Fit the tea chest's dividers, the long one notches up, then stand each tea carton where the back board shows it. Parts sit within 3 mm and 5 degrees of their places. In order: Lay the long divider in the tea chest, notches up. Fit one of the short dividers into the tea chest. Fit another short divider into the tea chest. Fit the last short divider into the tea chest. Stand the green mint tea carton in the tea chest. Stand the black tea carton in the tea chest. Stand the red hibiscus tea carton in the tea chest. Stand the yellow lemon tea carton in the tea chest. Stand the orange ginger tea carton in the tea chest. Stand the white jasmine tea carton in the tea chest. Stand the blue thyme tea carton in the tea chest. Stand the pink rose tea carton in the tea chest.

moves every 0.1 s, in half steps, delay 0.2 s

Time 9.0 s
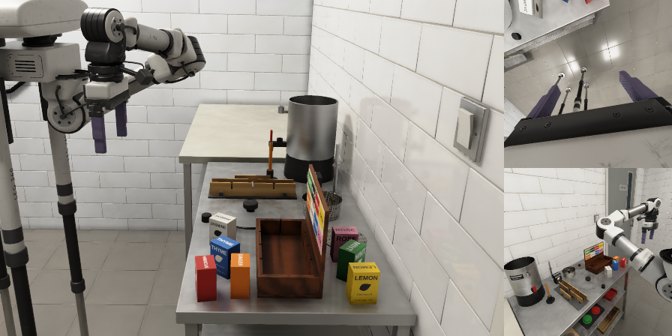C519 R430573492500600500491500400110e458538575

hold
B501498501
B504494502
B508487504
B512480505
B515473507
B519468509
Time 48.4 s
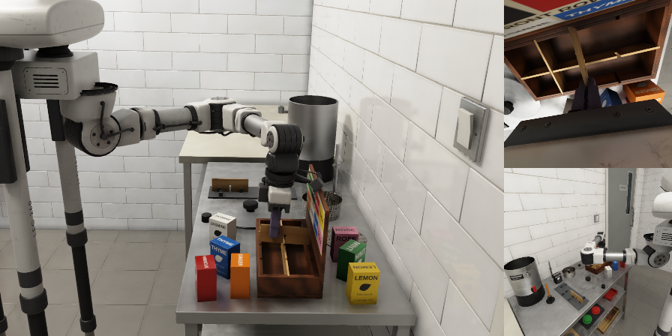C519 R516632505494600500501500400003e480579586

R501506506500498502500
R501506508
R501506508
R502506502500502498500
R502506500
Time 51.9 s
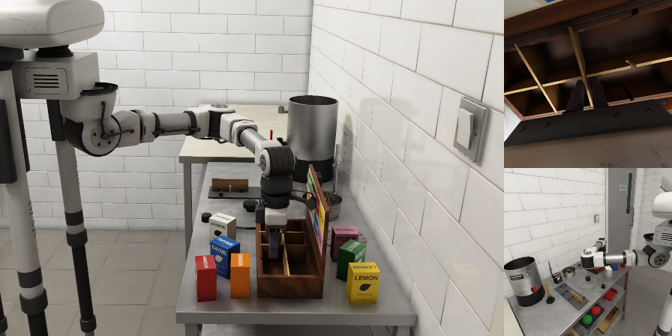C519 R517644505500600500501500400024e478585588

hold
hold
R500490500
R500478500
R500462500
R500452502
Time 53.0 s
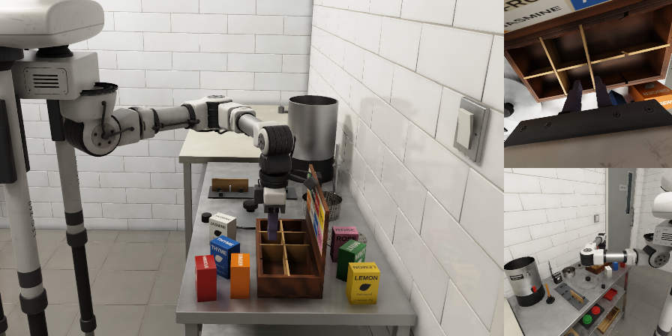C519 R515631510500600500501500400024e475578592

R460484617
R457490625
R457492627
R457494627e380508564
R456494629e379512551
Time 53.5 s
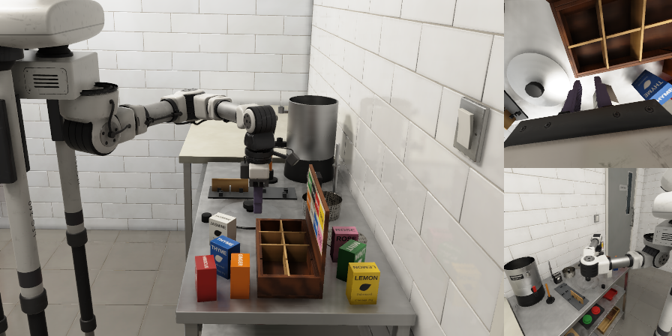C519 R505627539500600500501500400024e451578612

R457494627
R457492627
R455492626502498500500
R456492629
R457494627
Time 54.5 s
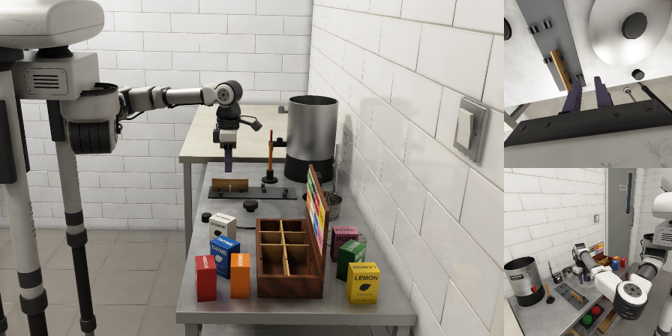C519 R484624601500600500502500400024e397580622

R484512547
R489518531e484480499
R495530516e488484501
R497536506
R502532498
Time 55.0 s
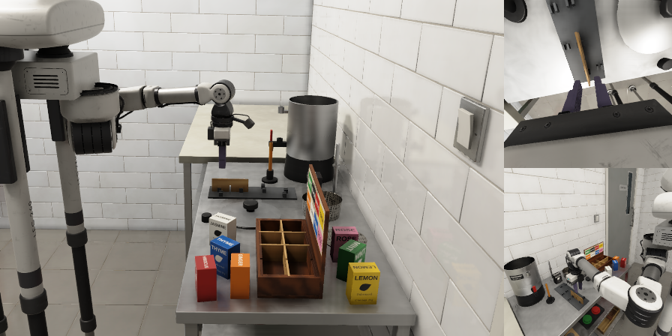C519 R480628613500600500502500400024e390578621

R502520498
hold
R500504500
hold
hold
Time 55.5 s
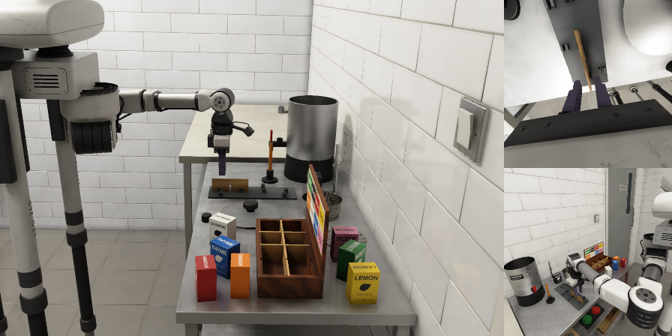C519 R480633612500600500502500400024e390581621

hold
R500506500
R500516500
R500530500
R500538502
R500540502
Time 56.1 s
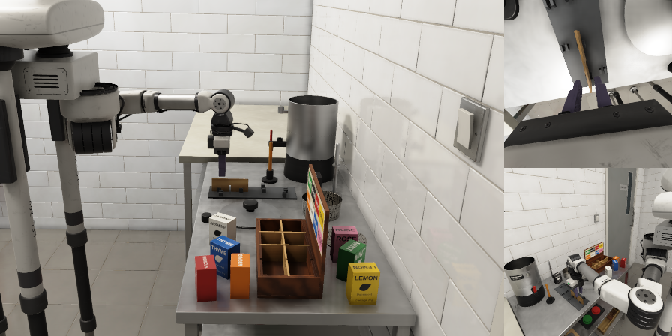C519 R480636612500600500502500400024e390582621

R500536500500500500476
R500526500
R500518500
hold
hold
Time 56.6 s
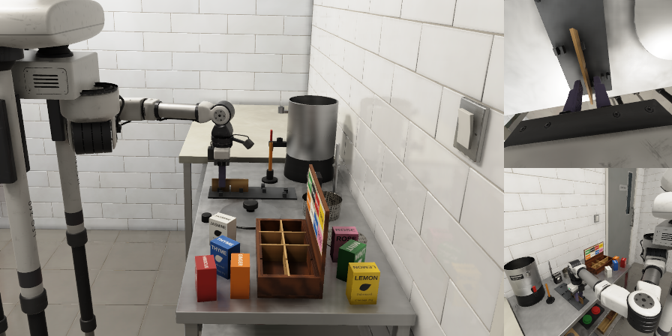C519 R480644613500600500502500400007e390586620

hold
hold
R500494500
R500480500
R501458494
R503442484
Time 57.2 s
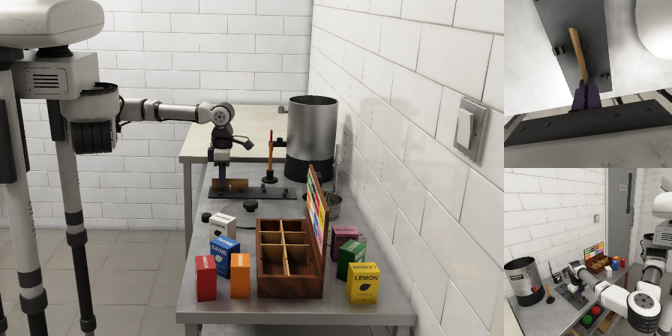C519 R480643613500600500502500400003e390585621

R512438461e524474504
R522442434
R531456402500500502500
R537470383
R540480371498500504500
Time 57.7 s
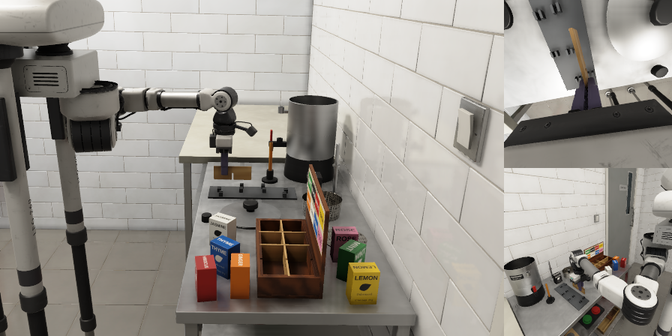C519 R484629600500600501502501400003e397578622

R540486367
R540488367
R540490367500502502500
R540490367
R540490365
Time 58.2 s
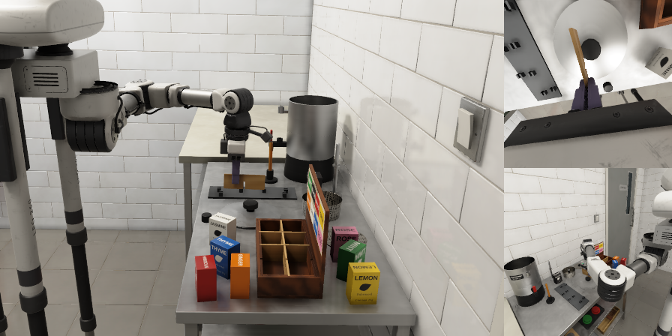C519 R495624563497600501501501400003e423573621

R540490367498500502500
R540490367
R540490367
R542490367500500502500
R540490369
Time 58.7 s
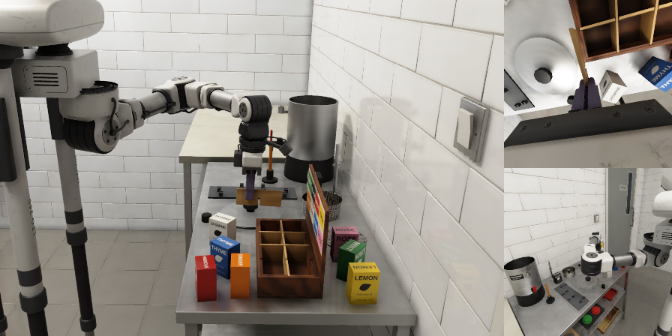C519 R505622529496600500501500400003e456569608

R540490371
R537492379498500500500
R534494391
R528500408
R523504426500500500500
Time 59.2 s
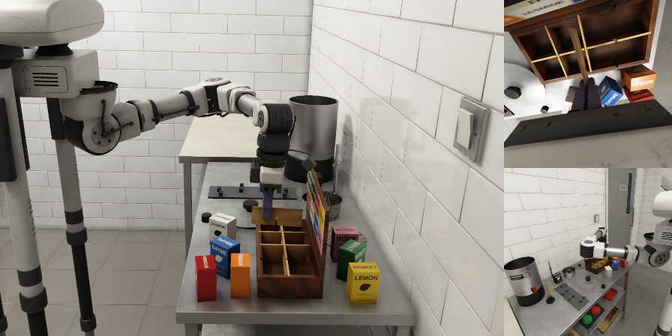C519 R513620501494600500502500400003e480566584

R517510447
R511516463
R506528482
R501536494
R500532500
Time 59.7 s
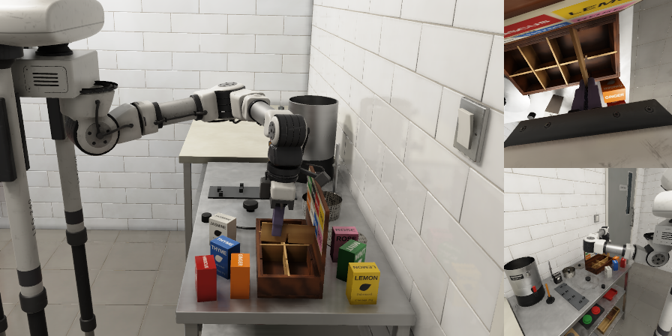C519 R517623488494600500502500400003e488567573

R500522500
hold
R500504500
R500502500
hold
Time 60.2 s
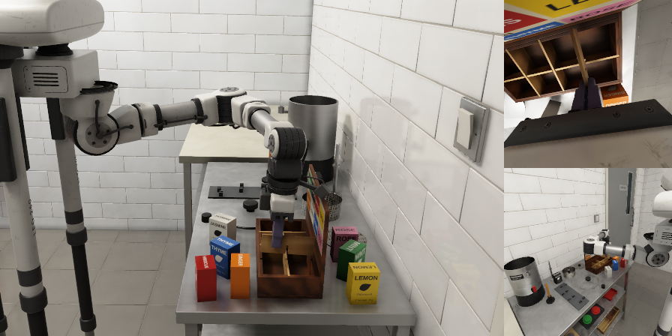C519 R517628488494600500502500400003e488570573

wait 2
R500502500
R500506500
R498510500
R498512500
R500512500
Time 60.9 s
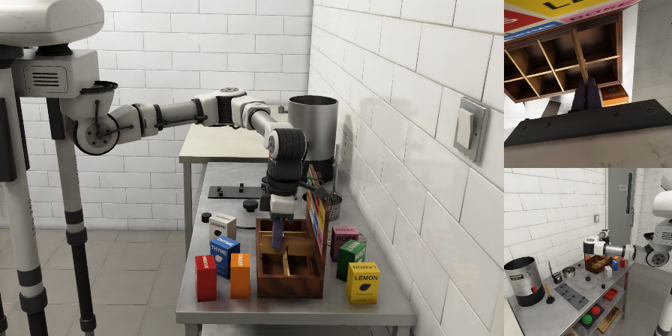C519 R517630488494600500502500400003e488570573

R500510502
R500506504
R499504506
R501504506500498502500
R502502504
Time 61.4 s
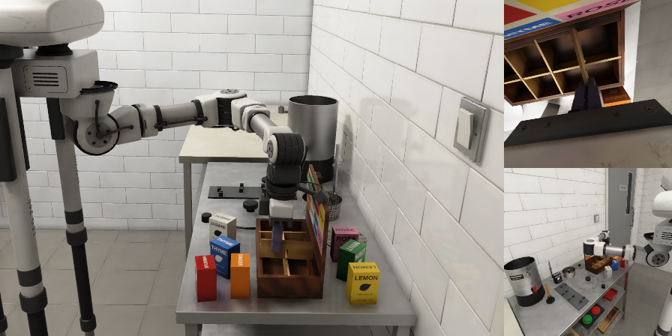C519 R517632489494600500501500400003e488571574

R502504504500500500500
R502506502500502498500
R502508500500502496500
R502508498
R500504496500496498500
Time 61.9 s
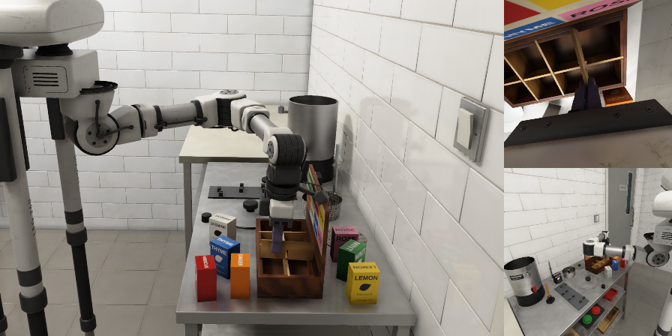C519 R517633489495600499500499400003e487572574

R501504494500494498500
R501506492500492498500
R501504492500492498500
R501504494498496498500
R500508496498500496500
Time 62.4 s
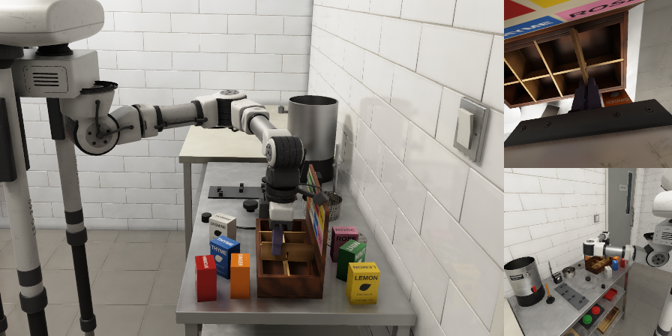C519 R517633489496600500504501400003e488572573

R498512498498502496500
R498514500498502496500
R498512500498504496500
R500512500
R500512500
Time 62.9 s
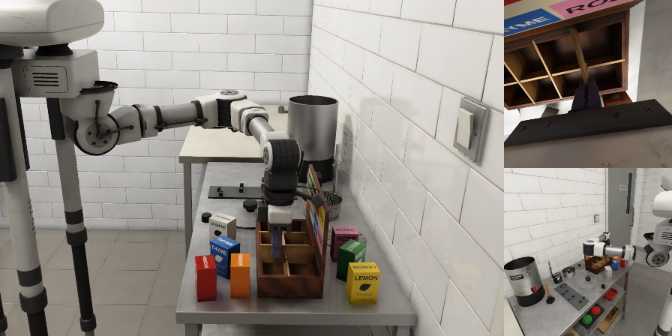C519 R517636489499600500502500400003e487573574

R500512500
R500512500
R500512500
R500512500
R500512500
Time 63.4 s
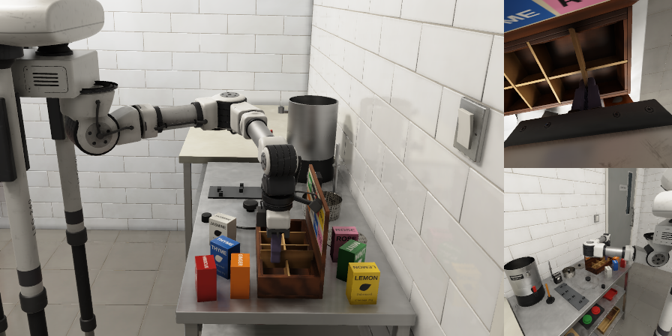C519 R517639489500600500501500400003e487574574

R500512500
R500512500e500512500
R500512500e502514504
R500512500
R500510500
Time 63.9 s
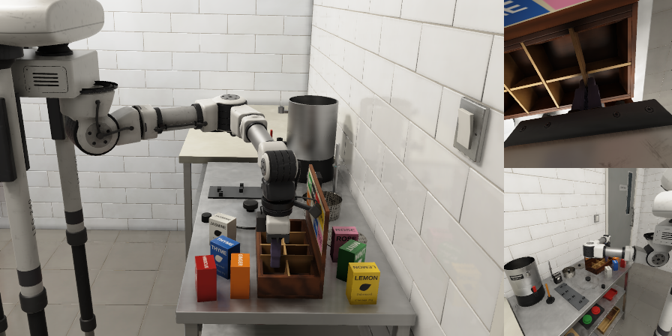C519 R517642489500600500501500400003e487577574

R500510500500500500521
hold
hold
R500500500
hold
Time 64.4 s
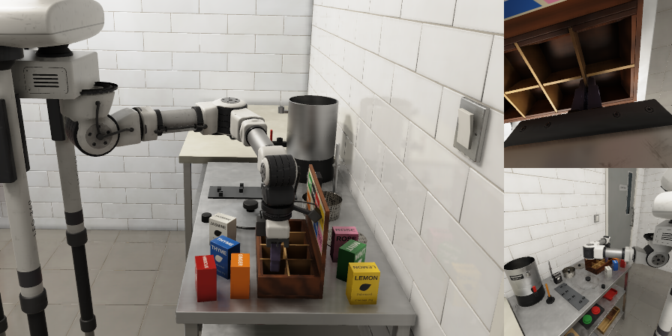C519 R517644489500600500501500400017e487577574

hold
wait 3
R500490500
R500476500
R500452500
R500430500500498500500
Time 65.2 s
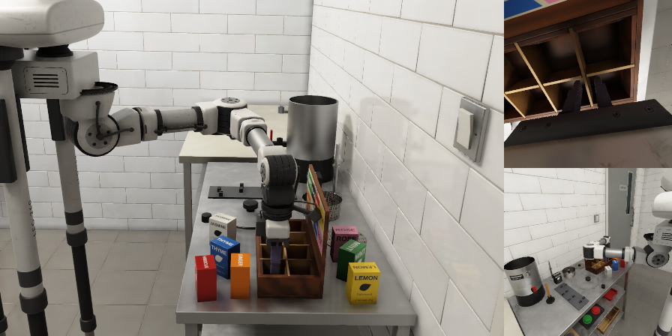C519 R517642489500600500501500400024e487576574

R500404500500492502500
R500384500500484504500
R506370501499472506500
R516370501499464508500
R536386503499462510500
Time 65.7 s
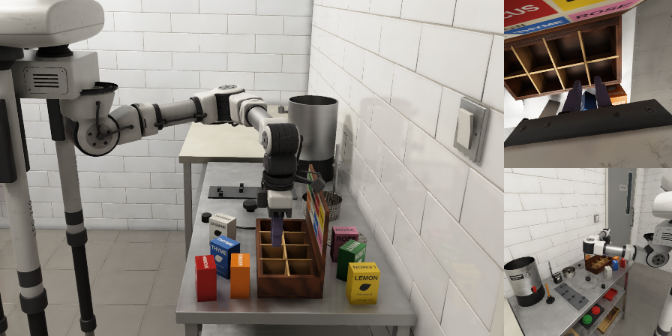C519 R517617489498600499512499401024e486564574

R556406507497464510500
R582434509497464508500
R601458511497462508526
R615484512497462508500
R621504513495462508500
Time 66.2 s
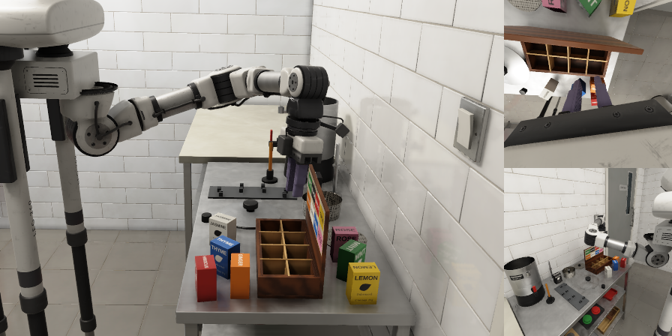C519 R530595490491600496540500408024e488554566

R611526514495464506500
R593546510496466504500
R566568508498468504500
R544584504496470504500
R522594502498476502500
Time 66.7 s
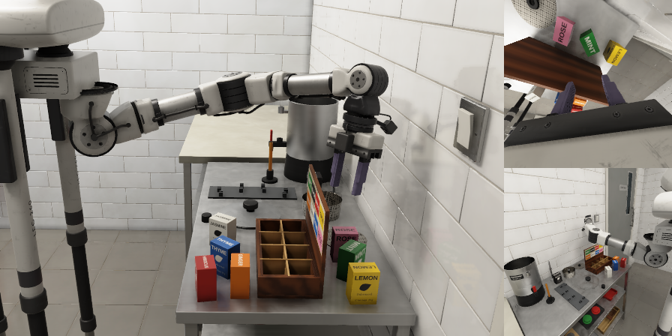C519 R557599493487598488567500426050e494560553

R508592499498482502500
R500580498
R500562500498496500500
R500540500
R500524500
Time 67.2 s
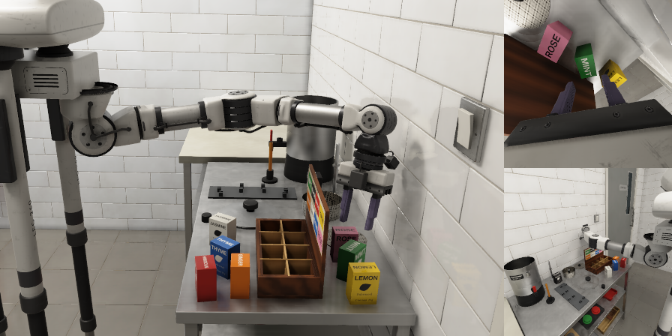C519 R561622493487598484578500437050e495571555

R500510500
R500506500
hold
hold
hold
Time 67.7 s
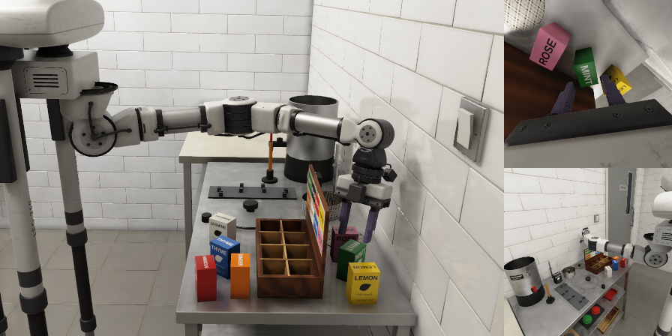C519 R561625493487598484578500438050e495572555

R500508500
R498518502
R498532502
R500536502500500500497
R500532500
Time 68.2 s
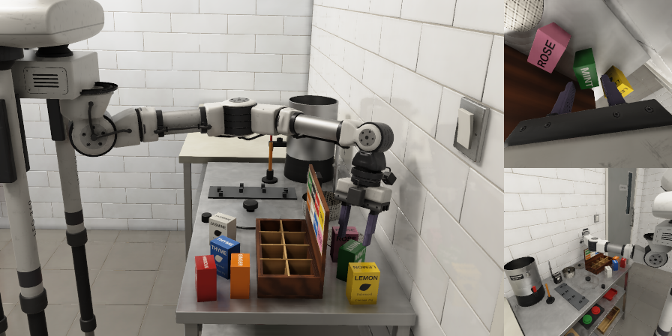C519 R560629493487598484578500438050e495574556

R500520500
R500510500
R500502500500500500497
R500500500
R500500500500500500497
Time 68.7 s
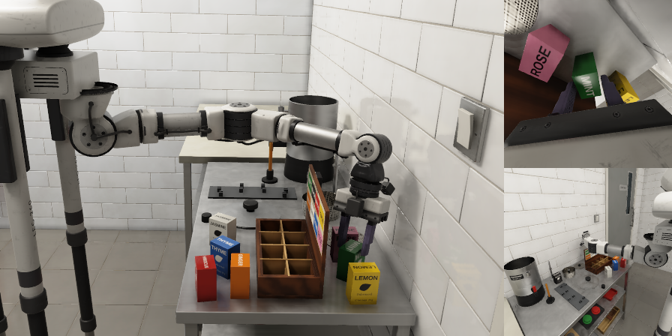C519 R560634493487598484578500438044e495576556

hold
R500500500500500500497
hold
R500500500500500500497
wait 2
R500490500
R500478500
R500454500
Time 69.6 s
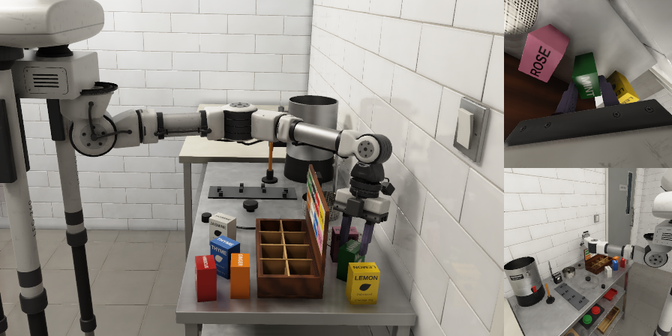C519 R560634493487598484578500438039e495576556

R500434500500498500500
R502408498500494498500
R502388498498488498500
R502372498498482496500
R502370500496478496500
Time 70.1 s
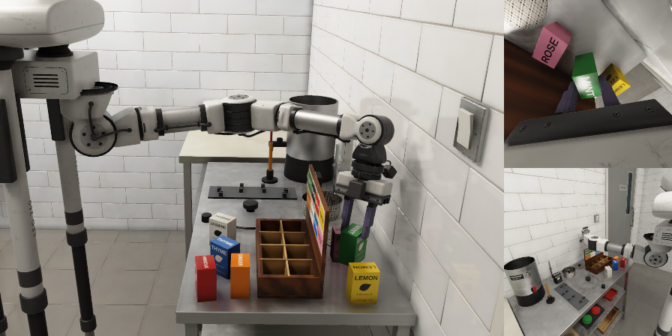C519 R561615493488598483581499441039e494567555

R500376502496478496500
R497390506498480498500
R485410515498482498500
R473432528498484496500
R456456548498484496500
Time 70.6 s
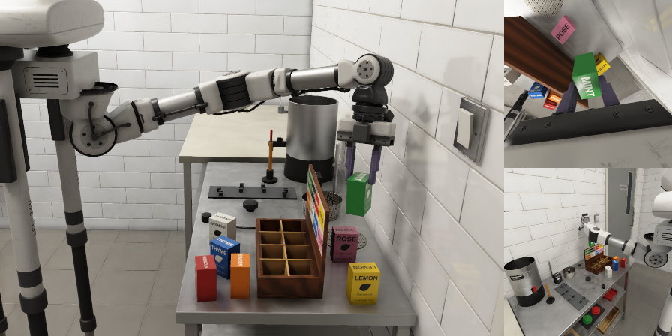C519 R560587494494598480589496455039e491552556

R438474565498482496500
R422488581498478496500
R414494591498476496500
R412498591498478498500
R418502585498480498500
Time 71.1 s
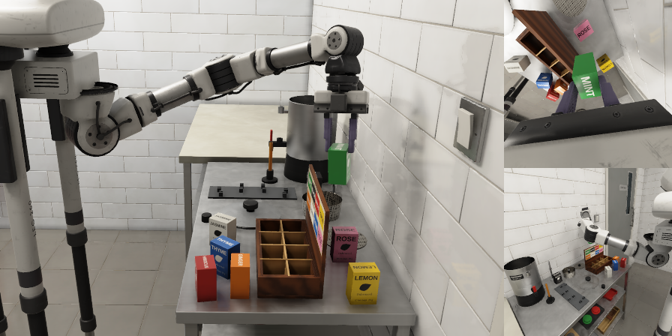C519 R546579509502598478595491470039e477548582

R429514572498482498500
R442528561498484498500
R460550543498484498500
R475572528500484498500
R489594513500484498500
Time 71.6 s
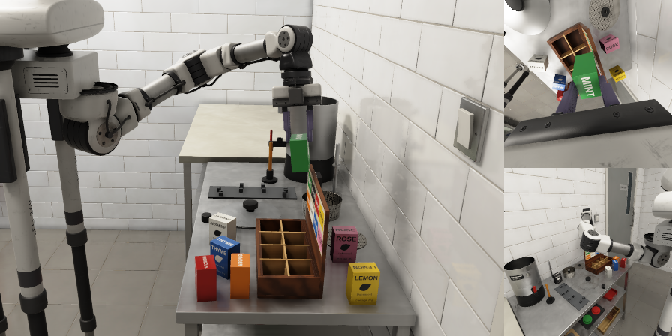C519 R527583528510597478599487489039e458551602

R497606506500484496500
R500604500500488496500
R500592500500492498500
R500572500
R500556500500498500500
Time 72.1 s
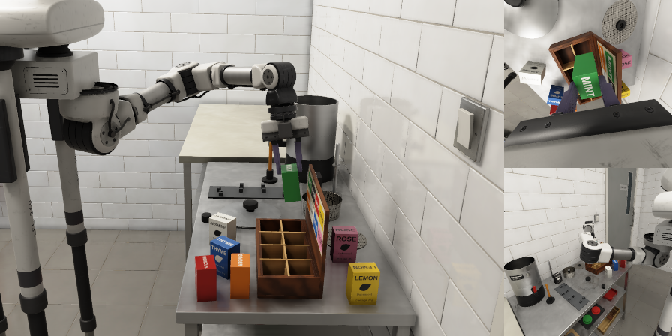C519 R526606530515597479599485500039e455561607

R500536500
R500522500
R500510500
R500504500
hold
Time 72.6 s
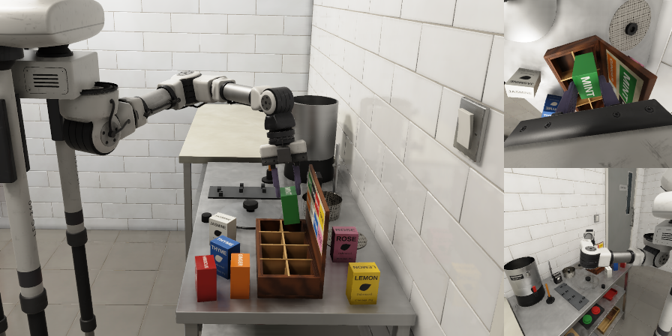C519 R526617530515597480599485501039e455565608

hold
R500500500
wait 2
R502506500
R504514498
R504520498
R502524500
R502532500
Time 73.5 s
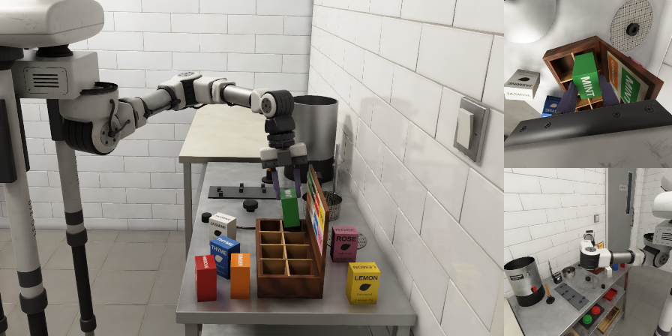C519 R527619530515597479599485501039e456567608

R502540500
R502542500
R502538500
R502526500
R502518500500500502526
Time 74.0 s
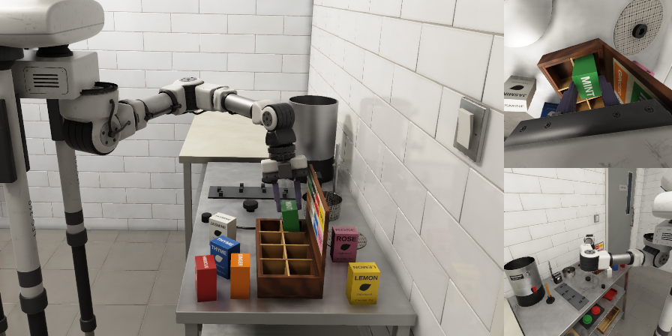C519 R527629530515597480599485501039e456571608

hold
R500502500500500500500
hold
hold
hold
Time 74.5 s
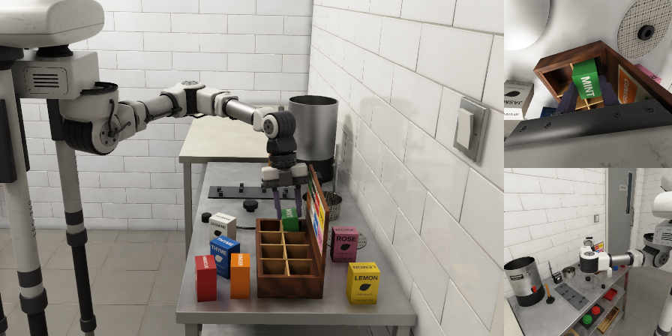C519 R528631530515597479599485501047e456572608

hold
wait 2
R500490500
R500478500
R500462502
R497452508
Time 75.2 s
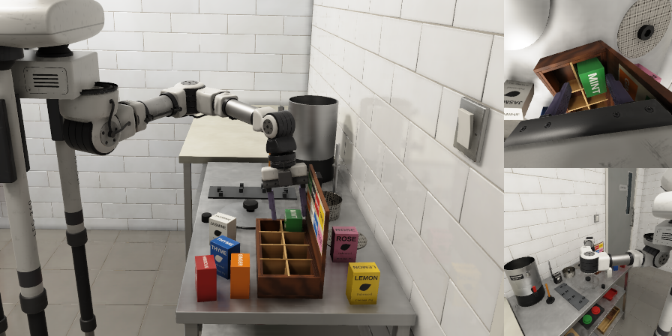C519 R527630530515597479599485501065e456571608

R490452527502500500500
R480460548504500502497
R472476572508500503500
R470488588512500505500
R485496601515500507497
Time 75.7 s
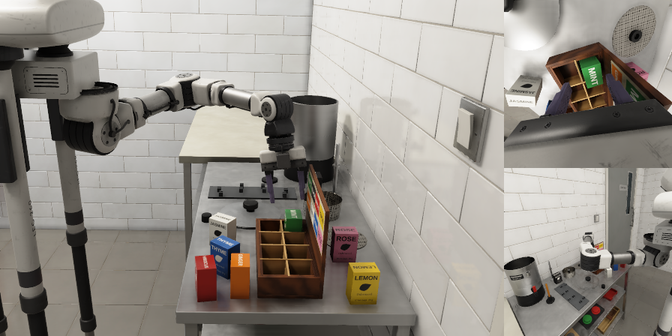C519 R525619537514597481599486501065e449566611

R504496611517500508500
R524498613519500508497
R538498610520500506500
R551496605520500506500
R557496603520500506500
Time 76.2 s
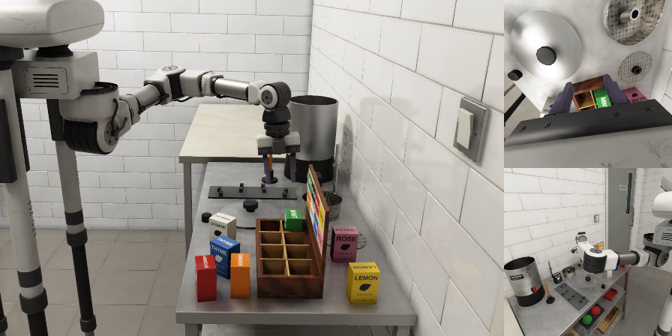C519 R525618563509599495600491499056e443561614

R561496600520500506500
R564496596520500506500
R564496596520500506500
R562500592518500506500
R555502581514500503500
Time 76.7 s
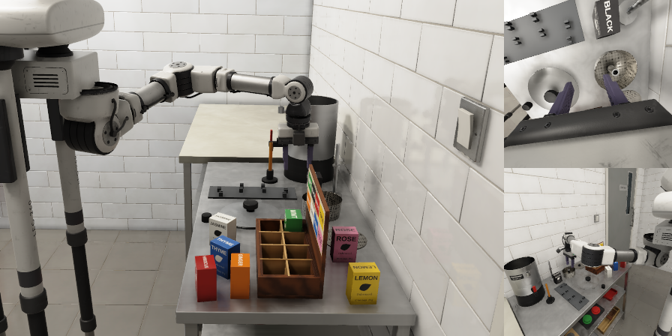C519 R540617589503599511600497498056e452559608

R548506567512500503500
R538512550
R527518533
R515528517502500498500
R505534507
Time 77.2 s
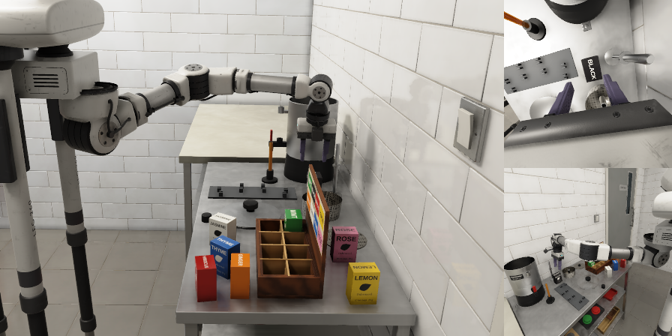C519 R552619606500598520600501498056e462561602

R502530500
R500520500
R500510498
R500506500
hold
